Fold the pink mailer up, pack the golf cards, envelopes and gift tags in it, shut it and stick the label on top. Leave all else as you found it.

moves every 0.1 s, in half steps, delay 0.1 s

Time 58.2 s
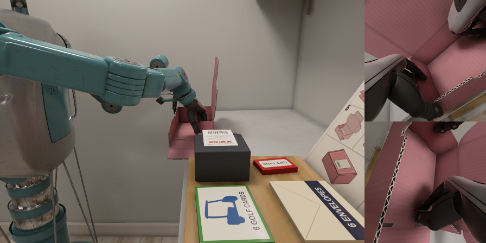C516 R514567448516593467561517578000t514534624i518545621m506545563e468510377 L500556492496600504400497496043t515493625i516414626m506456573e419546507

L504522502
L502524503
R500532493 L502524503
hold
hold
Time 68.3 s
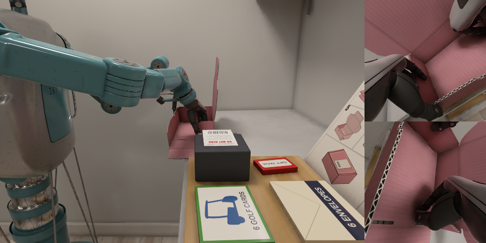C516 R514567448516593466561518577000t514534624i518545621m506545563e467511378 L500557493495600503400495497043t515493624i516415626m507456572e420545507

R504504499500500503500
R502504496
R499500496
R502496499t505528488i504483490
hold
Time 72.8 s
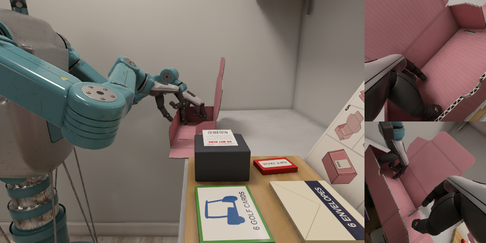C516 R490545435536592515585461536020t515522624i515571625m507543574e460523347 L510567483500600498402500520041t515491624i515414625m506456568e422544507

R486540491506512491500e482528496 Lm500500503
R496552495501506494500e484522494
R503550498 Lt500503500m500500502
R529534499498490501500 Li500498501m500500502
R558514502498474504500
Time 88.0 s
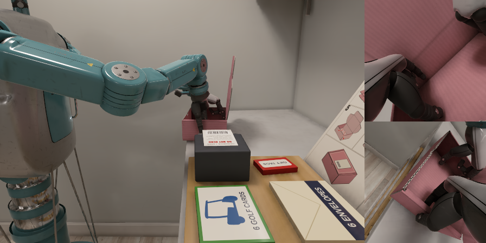C516 R517560437506593465526533591000t514536623i517555622m506546563e467513375 L531564477517599497403517519046t515495624i515411626m506456574e432535504

R546502474 L534502475499496498500
R541502475499498498500 L529500479
R530500481499498498500 L522500482500498500500
R521500485 L514500485
R512502489 L490488493502498506500
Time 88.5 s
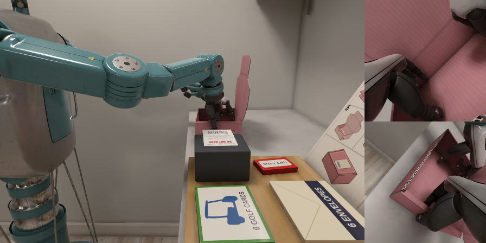C516 R526560430507593465524533592000t514535623i517554622m506546563e468509377 L538563471516599497403516516046t515495624i515411626m506456574e438530497

Rt502519492 L460472499503500515500
R502502499t502517493i502490496 L455452503502500516500
R502506503t501515495i501492497 L468434501501500512500
R502506506t501507498i501496499 L481426501501500509500e516468518
R500506507t501500500i500501500 L484426502t500499500e518462524
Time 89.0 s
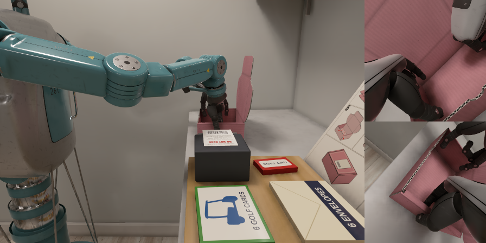C516 R527561431507593465524533592000t514535623i517555622m506545563e468509377 L530550471507600499402507516047t515495624i515411626m506456574e439528501

R502506506t500499500 L480440507t500496500i500502500e509470530
R501504504500500500500t500501500 L478456514t500499500i500499500e500480537
R500492500506500498500t500501500 L475470528t500499500i500499500e493488542
R499476496512502496500t500499499i500502500 L473474542t501490500i501508500m500500498
R497458492517504493500t500492500i499509502m500500502 L470476554499502498500t500496501i500502500m500501500
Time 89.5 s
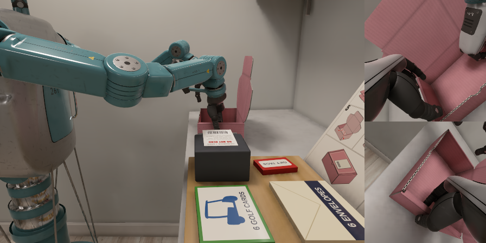C516 R527560431508595469525528593004t514532624i517556622m506545563e468510375 L524538477506600499402506516041t515491624i515413626m506456574e438523511

R494448492521504492500t501491500i498512503m500497505 L465480565498502497500t500495500i500504500m500500501
R494442495518512494500t501493501m500499507 L459486576499502496500t500497500i500504500m500500501
R494438499512524499500t501498500m500500504 L453490586499502496500t500498500i500504500
R492440503507534503500t501500501m500500502 L464494563499502496500t500497500i500504500
R490444503505542504500t501499500i500501500m500500502 L484498529t500497500i500505500
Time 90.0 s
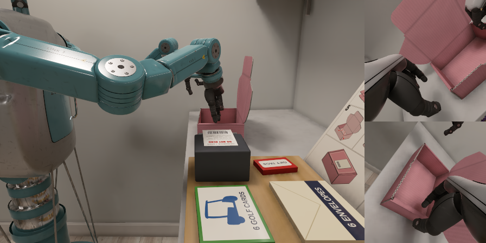C516 R525544431508598480541515590017t515524624i515569625m506543570e469509365 L513534496511599498402511518032t515485625i515420626m506456575e428526525

R488456497507544503500 Lt500494499i500507499m500500499
R487472489508544501500i500502500m500500502 Lt500501500i500501500
R486482481511544502500t500497500i500503500m500500502 Lt500501500i499500500m499500500
R485484469511546502500m500500502e495510462 Lt500501500i500499500m500500501
R483486456513548501500t500494500i500506500m500500502e492512451
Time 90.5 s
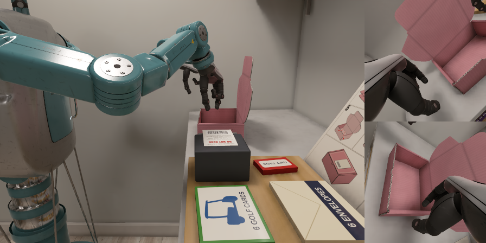C516 R521536426499599488577508564022t515521624i515572625m506543573e468510359 L513534496511599498402511518028t515483624i515424625m506457574e427526526

R479490446513548498500t500498500i500502500
R477494438515550497500t500494500i500506500
R478496432515550497500t500493500i500507500
R484498450510536497500
hold
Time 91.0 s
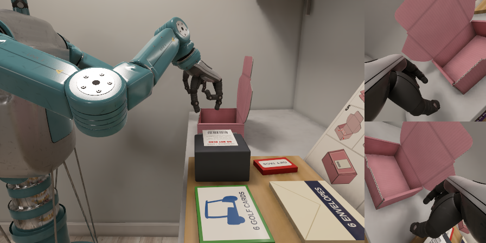C516 R516534413500600500595500532034t515513624i515581625m506543574e463516345 L513534496511599498402511518028t515483624i515424625m506456575e427526526

R499500498
hold
R500500500500500500500
hold
hold
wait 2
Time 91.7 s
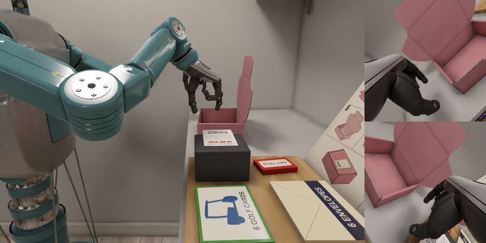C516 R516534412500600500595500530035t515512624i515582625m506543574e463516345 L513534496511599498402511518028t515483624i515424625m506456575e427526526

R499498498 L497500500
hold
R497498500 L498498501
hold
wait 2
Le501506492
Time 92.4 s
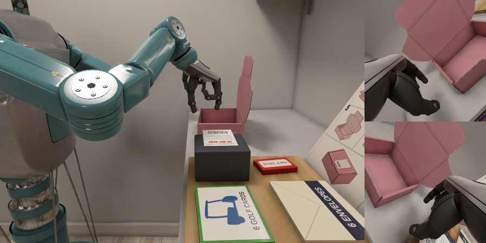C516 R516534412500600500595500530035t515512624i515582625m506543574e463516344 L513534496511599498402511518028t515483624i515424625m506456575e427526526

Le504518475
Le508526460
Le509528454
Le508522460
hold
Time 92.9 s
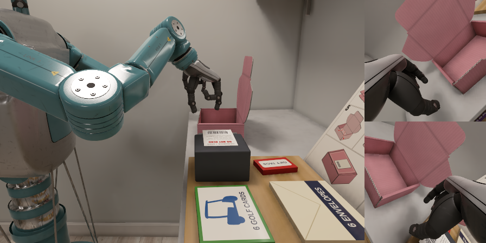C516 R516534412500600500595500530035t515512624i515582625m506543574e463516344 L513534496511599498402511518028t515483624i515424625m506456575e429532517

hold
L500500500
hold
hold
B504501501
B515503502
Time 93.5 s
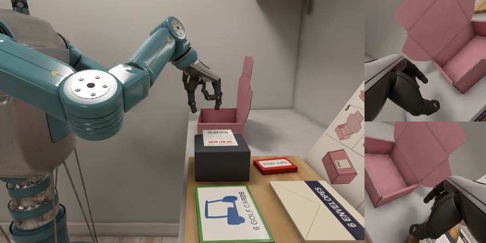C516 R516534413501600500595499531035t515512624i515582625m506543574e464516345 L513534497511599498402511518028t515483624i515424625m506456575e429532517

B528505504
B535506506
B531506506
B517503503
hold
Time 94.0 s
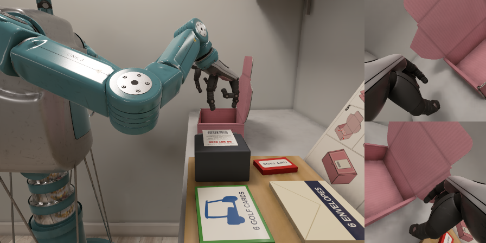C516 R531534421500600500595500532035t515512624i515582625m506543574e479516351 L527535505510599498402511516028t515483624i515424625m506456575e442532523

R495496496
hold
hold
hold
hold
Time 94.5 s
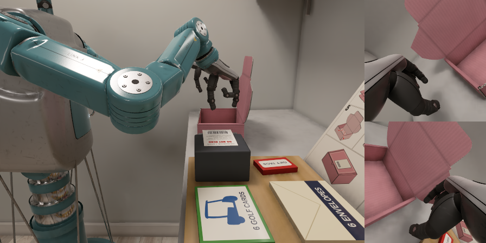C516 R530534420500600500595500532035t515512624i515582625m506543574e478516351 L526534504511599498402511517028t515483624i515424625m506456575e441532522

R493502446500506500500t500497500i500502500
R486508392500512500500t500498500
R480510366500514500500t500495500i500504500
R481508368500514500500t500498500i500502500
R482506372500514503500t500495500i500505500
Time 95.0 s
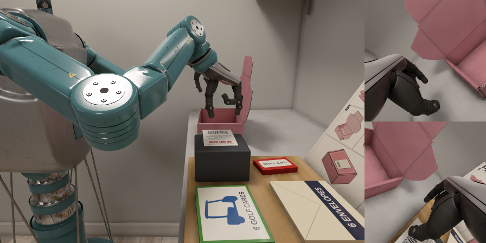C516 R526536395501600501597499523041t515508624i515585625m506543574e468517331 L526534504511599498402511517028t515483624i515424625m506456575e441532522

R484508371500514503500t500498500i500502500
R482508370498514501500t500494500i500505500e422458406
R482508370500514500500t500498500i500501500e414448412
R482508370500514500500t500494500i500506500e412438423
R482508370498514501500t500499500i500502500e411420431
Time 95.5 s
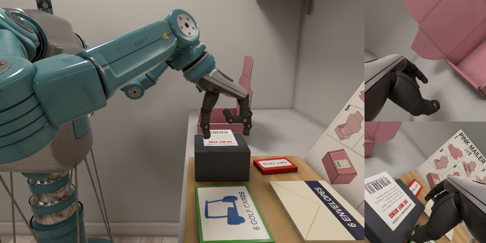C516 R522538360500600500599500510049t515503624i515591625m506543574e446506307 L526534504511599498402511517028t515483624i515424625m506456575e441532523

R482508370498516501500t500494500i500506500
R484506378500514500500
R489502424500508500500
R496500471500504500500
hold
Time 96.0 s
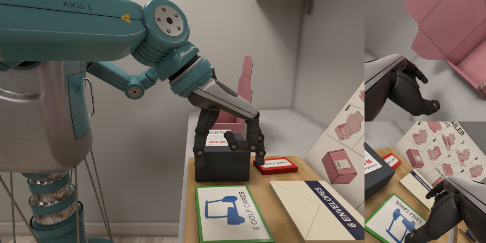C516 R518539336500600500600500501058t515497624i515596625m506543574e431486298 L526534504511599498402511517028t515483624i515424625m506456575e441532523

R500500500
hold
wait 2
Rt500496500i501506499m499501505
Rt500485496i503517493m498513524
Rt500475489i504524488m497546540
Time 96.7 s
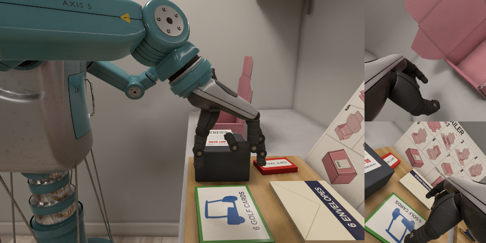C516 R518539336500600500600500501077t515487622i517608621m505550592e431486298 L526534504511599498402511517028t515483624i515424625m506456575e441532523

Rt501474485i505523487m498577529
Rt499483487i504517488m500572506
Rt500492492m501543492
Rt500497496
hold
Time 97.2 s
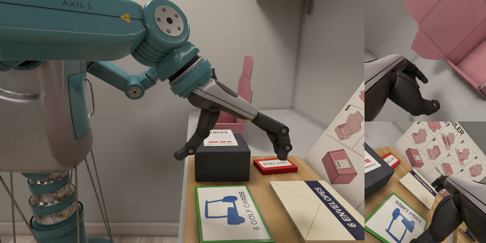C516 R518539336500600500600500501096t515464607i521629607m504629609e431486298 L526534504511599498402511517028t515483624i515424625m506456575e441532523

Rt500502502i500498503m500497503
R500502500t500502502i500499501m500499501
R500506500t500508506i499494504m500496502
R499510498t500503504i500495504m500496504
R499512498t500506505i500493506m500495504
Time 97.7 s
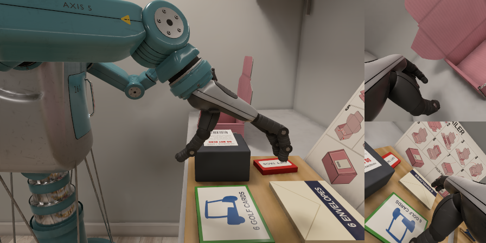C516 R518540336500600500600500501096t515470612i521624612m504625613e431486298 L526534504511599498402511517028t515483624i515424625m506456575e441532523

R499514498t500502502i500497503m500496504
R500518500t500505503i500495504m500495504
R500524500t500504503i500495504m500495504
R500528500t500501501i500495504m500495504
R500530500t500501500m500496503
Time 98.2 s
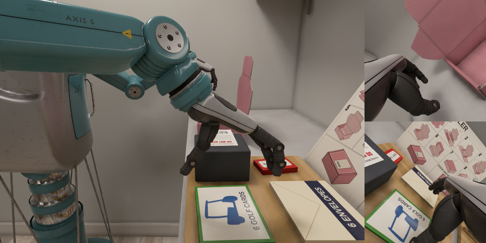C516 R518545336500600500600500501096t515475616i521617618m504619618e431487298 L526534504511599498402511517028t515483624i515424625m506456575e441532523

R502534499t500501501
R500552500t500503502
R499568498500500497500t500504502i500496502m500497501
R500562500t500500499i500499500m500499500
R500544500t500501500i500501499
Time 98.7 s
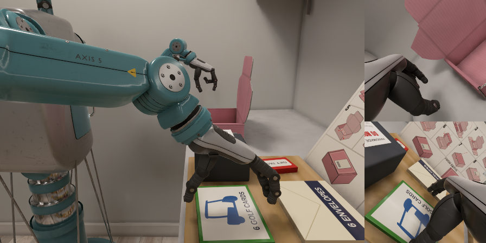C516 R518560336501600500600499501096t515478617i521614619m504615620e433492299 L526534504511599498402511517028t515483624i515424625m506456575e441532523

R500522500t501500500m500501499
Rt502500501
Rt499500500
R500500500t499501500m500501500
Rt499504501i500498501m500499500
Rt500501501m500499501
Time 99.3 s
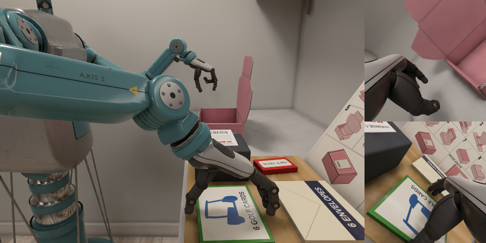C516 R518562336501600500600499501096t515480618i521615619m504615620e433493299 L526534504511599498402511517028t515483624i515424625m506456575e441532523

Rt500504501i500497501
Rt500514504i500491503m500495501
Rt500526506i500484505m500491502
Rt500525505i500485505m500491502
Rt500517503i500489503m500496501
Rt501520503i499485504m500495502
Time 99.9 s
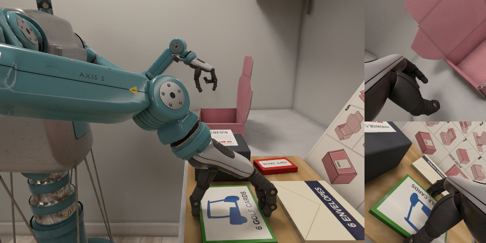C516 R518562336501600500600499501096t515491622i521608622m504609622e433493299 L526534504511599498402511517028t515483624i515424625m506456575e441532523

Rt501527502i499481504m500492501
Rt501528502i499480504
Rt501530502i499479504m500492501
Rt501532502i499477504m500490502
hold
Rt502533502i499476504m500489502
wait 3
R500492500
R500480500500500500500
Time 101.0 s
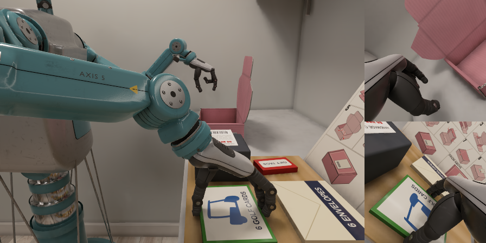C516 R518561336501600500600499501096t515492623i521607622m504607623e433493299 L526534504511599498402511517028t515483624i515424625m506456575e441532523

R500466500
R500462500498500501500
R501458502
R501454502501500502500
R501442504
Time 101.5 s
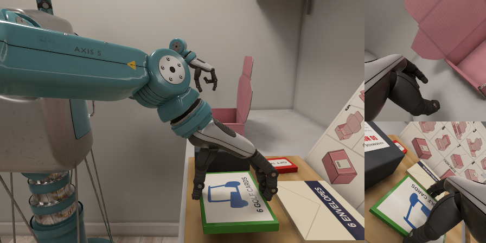C516 R518551336500600500600500501096t516492624i521607622m504608623e432489299 L526534504511599498402511517028t515483624i515424625m506456575e442532523

R501434509t500532501
R502438516500502500500
R502448523
R502468530
R504488539500502500500
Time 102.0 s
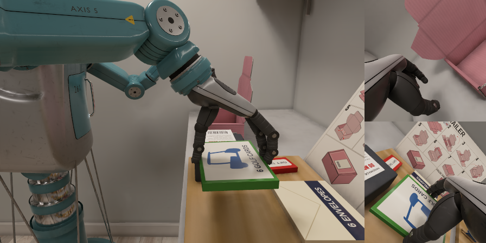C516 R519537341500600500600500500096t516492624i521607622m504608623e434490299 L526534504511599498402511517028t515483624i515424625m506456575e441532523

R504498554
R506498567499504498500t499532501i500475505
R506498580499504498500
R507500591500504500500
R507500599500504500500
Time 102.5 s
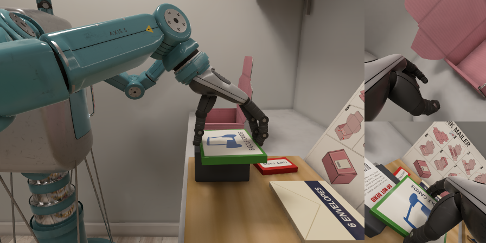C516 R520537360500600500600500497096t515492624i521607623m504608623e447507308 L526534504511599498402511517028t515483624i515424625m506456575e442532523

R509498605499506498500
R508498610e577540583
R509498615500504497500e574530589
R510498616500504497500e569524596
R508500617500504500500
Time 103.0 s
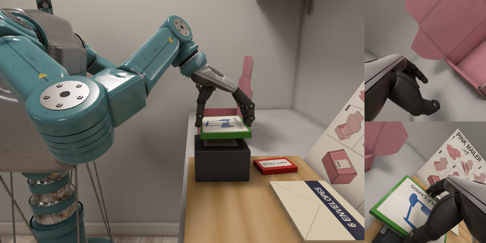C516 R523536392502600500600498492096t515492624i521607623m504608623e467518330 L526534504511599498402511517028t515483624i515424625m506456575e441532523

R509500615500504497500
R508500610
R507500606500502497500
R508500600500502497500
R509502595499500496500
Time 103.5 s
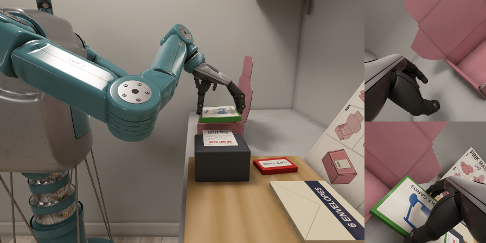C516 R525537418504600500599496489096t515492624i521607623m504608623e478520357 L526534504511599498402511517028t515483624i515424625m506456575e441532523

R508502590499500496500e515488578
R510506589500500493500e511488573
R512510588500500490500e510480569
R513512587501500487500t500530501e508476566
R515512585499500486500e502480568
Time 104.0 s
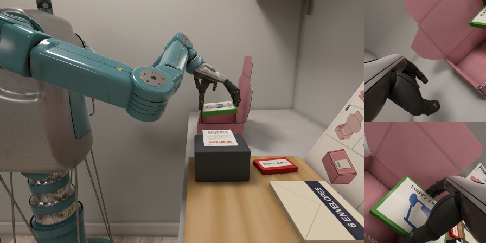C516 R528539442510599498599489489096t515492624i521607623m504608623e482515377 L526534504511599498402511517028t515483624i515424625m506456575e441532522

R515516585499500486500e494488573
R513516579501500487500
R509508550501500492500
hold
hold
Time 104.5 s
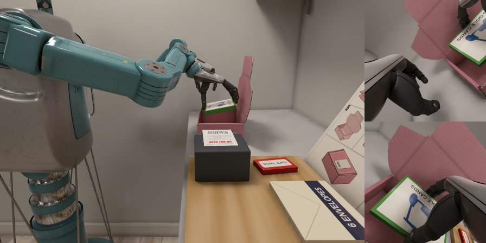C516 R531541457519598498597481488096t515492624i521607623m504608623e480513391 L526534504511599498402511517028t515483624i515424625m506456575e441532523

hold
hold
R500520500
R502540499
R502558499
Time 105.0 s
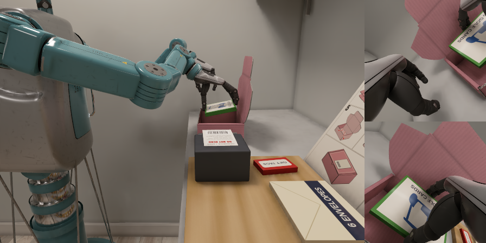C516 R531546457519598498598481489096t515492624i521607623m504608623e479515391 L526534504511599498402511517028t515483624i515424625m506456575e441532522

R500564500
R498566501
R500560500
R500548500e493514500
R500532500t500523503i499481504m500491502
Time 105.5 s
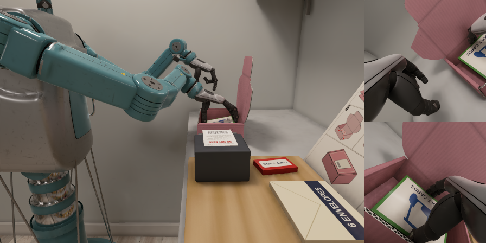C516 R532562457519598498598481489096t515492624i521607623m504608623e476522391 L526534504511599498402511517028t515483624i515424625m506456575e441532522

R500516500t500507502i500494502m500497501
R499506498t500499500i500501500m500501500
Ri500502499m500502498
Rt500501500i500502499m500502498
hold
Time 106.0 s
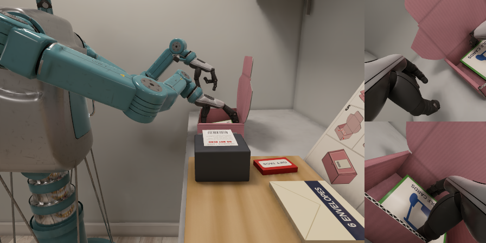C516 R531564457519598498598481489096t515489623i521610622m504610622e476523390 L526534504511599498402511517028t515483624i515424625m506456575e441532522

hold
Rt500495499m500500501
Ri500499501
Ri500498501m500499502
Rt501498498i500499500
hold
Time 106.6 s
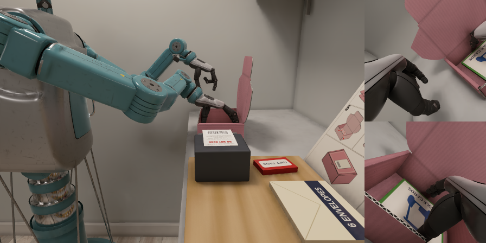C516 R531564457519598498598481489096t515485622i521609622m504610623e476523390 L526534504511599498402511517028t515483624i515424625m506456575e441532522

Rt500498498i500502499m500501499
Rt500497499m500501499
Ri500502499m500501500
Rt500504501i500497501m500498501
Rt500513503i500492503m500495501
Rt500516503i500490503m500494501
R498500501t500497500i500502500m500500501
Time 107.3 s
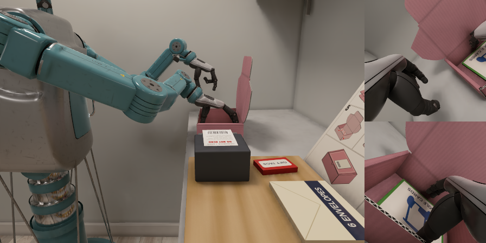C516 R531564457519598498598481489095t515494623i521603624m504606624e476523390 L526534504511599498402511517028t515483624i515424625m506456575e441532522

Ri500505499
R498500501t500495500i500501501m500499501
R497500500t500500501
R496500501t500501501i500498501
R496500501t500503501i500496501m500495500
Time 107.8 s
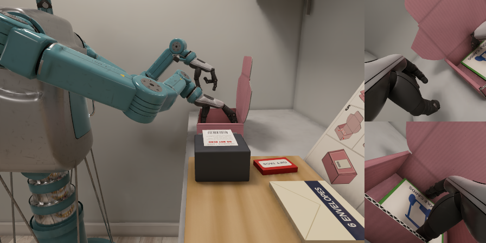C516 R531564457519598498598481489096t515488623i521605624m504605625e475523390 L526534504511599498402511517028t515483624i515424625m506456575e441532522

R496500501t500504501m500495500
Rt500503501i500497501
Rt500503501i500498501
Ri500498500
hold
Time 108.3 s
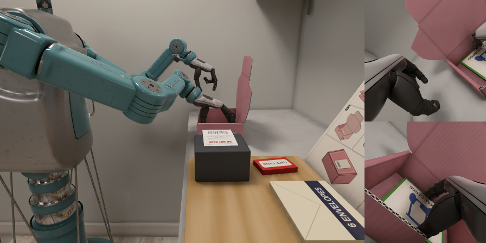C516 R530564457519598498597481489093t516493625i521601626m504600625e475523390 L526534504511599498402511517028t515483624i515424625m506456575e441532522

hold
R500472500
R500442500500500503500
R500412500500500510500
R499398496501500519500
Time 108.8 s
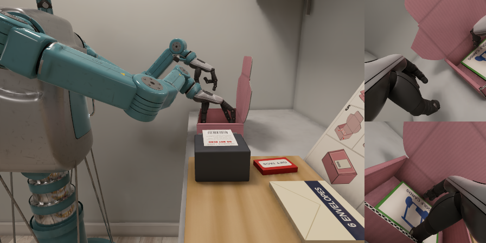C516 R530556457517598498598483489090t516493625i521596627m504600625e478519391 L526534504511599498402511517028t515483624i515424625m506456575e441532522

R493414473502500520500e523458481
R486446439502500516500e523476446
R478466395501500512500e527476394
R472474362500500510500e520476360
R470484349500500510500e500490352
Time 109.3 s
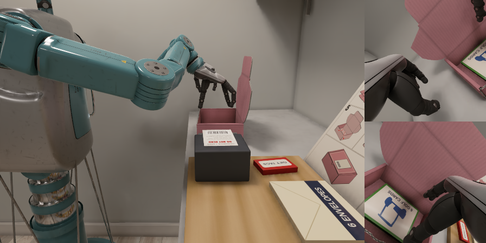C516 R525538437503600500599497489090t516493625i521596627m504600625e484511371 L526534504511599498402511517028t515483624i515424625m506456575e441532523

R475490353i500507498e480502359
R486498365t500506501i500503499m500498500e470502373
R497502376t500498499i500505498m500502500e464498388
R507502384500500503500e459494399
R515502388t500493498i500507498m500504500e454488405
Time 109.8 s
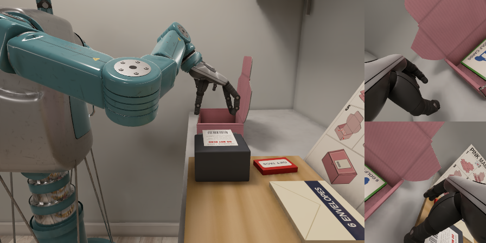C516 R522536406501600500599499489089t516495625i521597627m504601625e475510338 L526534504511599498402511517028t515483624i515424625m506456575e441532522

R524502389498498501500i501507498m500503500e451484412
R534502389t500498500e451480422
R542504391500498500500t500496499i500507498m500504500
R550502392500496500500t500499500i500503499m500501500
R556502393500496500500t500495498i500507497m500506498
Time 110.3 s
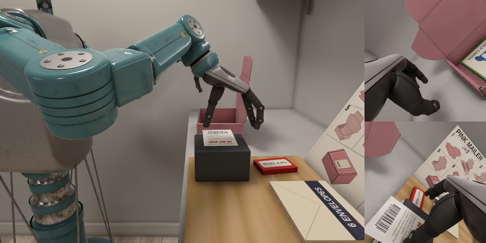C516 R530537376500600500600500491096t515488623i521605625m504606625e463506319 L526534504511599498402511517028t515483624i515424625m506456575e441532523

R564504394500496500500t500497498i500504498m500504498
R572506399500494500500t500492495i500508495m500508495
R580506398t500499499i500500499m501500500
R587506402500494497500t500496498i500505497m500504498
R586508411500494497500t499491496i500509495m500508495
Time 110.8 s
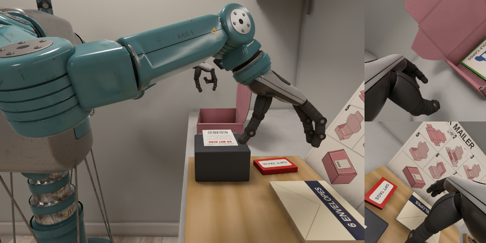C516 R549538348499600500600501496096t515482620i521610621m505612622e462504317 L526534504511599498402511517028t515483624i515424625m506456575e441532523

R556506445t501491494
R520502480
Rt498499498
Rt499500499
hold
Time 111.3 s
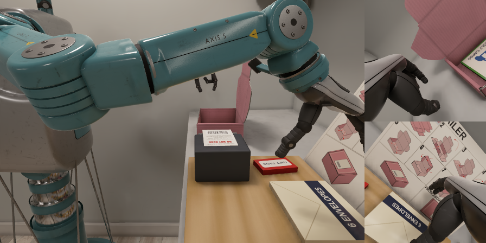C516 R558539338500600501600500498096t515474615i521620616m504620617e465503321 L526534504511599498402511517028t515483624i515424625m506456575e441532523

R500512500
R499528498
R498544497e492508496
R498556497
R499564498
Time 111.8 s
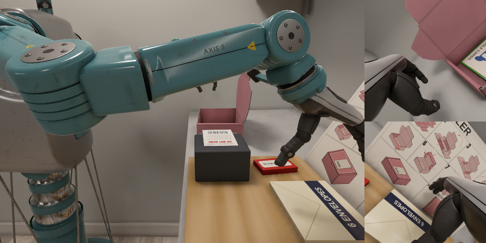C516 R558546338500600500600500498096t515474614i521620616m504620617e464505320 L526534504511599498402511517028t515483624i515424625m506456575e441532522

R498574501499500498500
R498568501
R500552500500500497500
R500532500
hold
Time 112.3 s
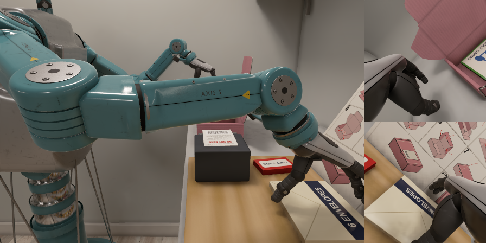C516 R558562338501600500600499498096t515474614i521620616m504620617e463511321 L526534504511599498402511517028t515483624i515424625m506456575e441532522

R500502500
R500500500
Rt500500501i500499500
hold
Rt500501500i500497501m500499500
Rt500508503i500494503m500497501
